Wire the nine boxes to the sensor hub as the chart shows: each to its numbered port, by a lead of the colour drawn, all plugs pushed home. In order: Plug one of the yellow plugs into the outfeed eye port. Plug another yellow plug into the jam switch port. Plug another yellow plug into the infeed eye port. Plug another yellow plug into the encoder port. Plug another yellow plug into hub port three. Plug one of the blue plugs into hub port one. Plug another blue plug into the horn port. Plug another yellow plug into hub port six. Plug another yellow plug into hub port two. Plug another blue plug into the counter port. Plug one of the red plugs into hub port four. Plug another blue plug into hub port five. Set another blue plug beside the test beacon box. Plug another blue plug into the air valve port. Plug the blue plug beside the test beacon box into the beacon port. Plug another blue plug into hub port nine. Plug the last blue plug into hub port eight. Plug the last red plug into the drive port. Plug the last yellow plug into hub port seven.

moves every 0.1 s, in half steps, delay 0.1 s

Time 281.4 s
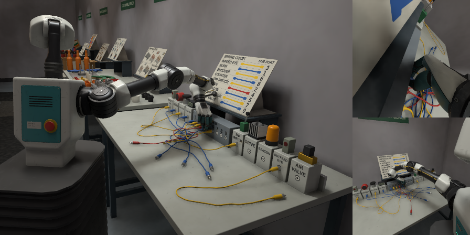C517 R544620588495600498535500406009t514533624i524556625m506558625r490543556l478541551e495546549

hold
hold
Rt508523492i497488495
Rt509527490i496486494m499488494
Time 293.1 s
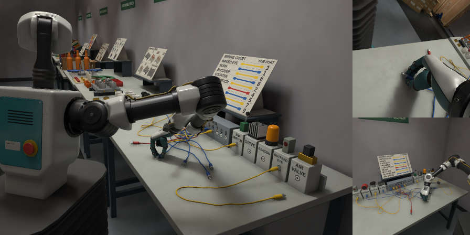C517 R487629521500600500413500549010t514533625i524558625m507558625r490540564l479539558e526545445

R496500498r500500497l501500498
R496494498r500500497l500500498
R498486497r500500497l500500498
R498470497
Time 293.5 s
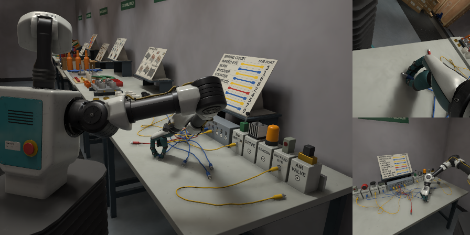C517 R487629521500600500413500549009t514533625i524558625m506558625r490540561l479539555e526545445

R497454500r500501497l500501498
R497448500
R499450498
R510462493500492500500r500501499l500501499
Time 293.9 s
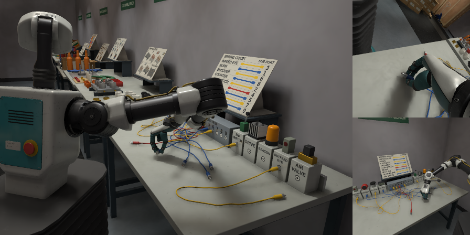C517 R487622521500600500413500549009t514534625i524558625m506558625r490541557l479540553e526545442

R524474488500478500500
R549486480500456500500
R574492473499438498500r499501499l500501499
R585494468499428498500
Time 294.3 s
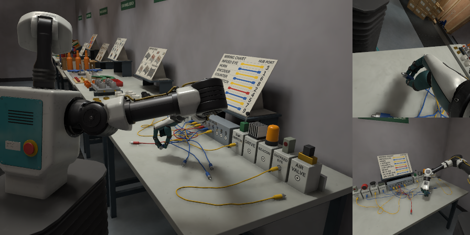C517 R492617519500600500406500535009t514534625i524558625m506558625r490542557l478541552e525544441

R586494466500424500500
R585494468500424500500
R586494466500424500500
R585494465499424498500
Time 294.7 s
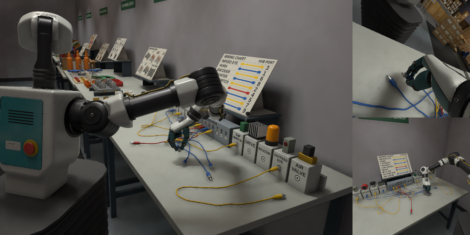C517 R510616513499600501401499484009t514534625i524558625m506558625r490542556l478542551e523538450

R588494465499424498500
R586494466498424497500
R586494466498426497500
R585494465499426498500
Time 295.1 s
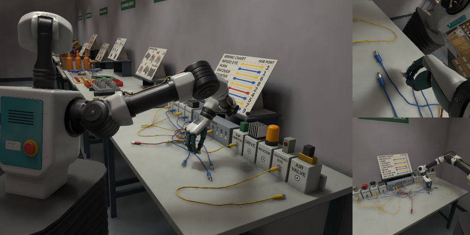C517 R528616507499600501423500437009t514534625i524558625m506558625r490542556l478542551e521535460

R588494465499424498500
R587494464500424497500
R588494465499424496500
R588494465499422496500
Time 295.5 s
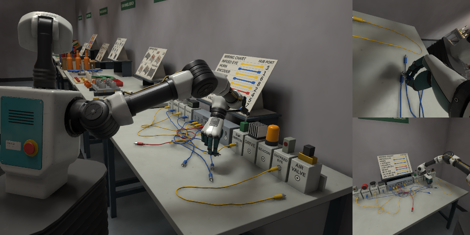C517 R544615502498600500458500409009t514533625i524558625m506557625r490542556l478542551e520535463

R588494465498422497500
R588494465499424498500
R584494466499428498500
R562494474500444497500
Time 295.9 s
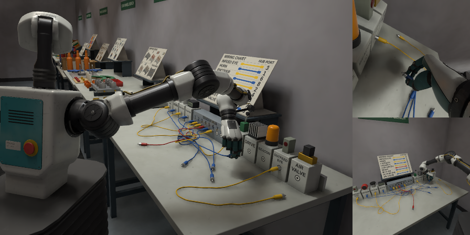C517 R564615495499600500517500401009t516533625i524558625m506556624r490542556l478542551e521535458

R539494482500464497500m499493497r500501500
R518496490499482498500
R505496497
hold
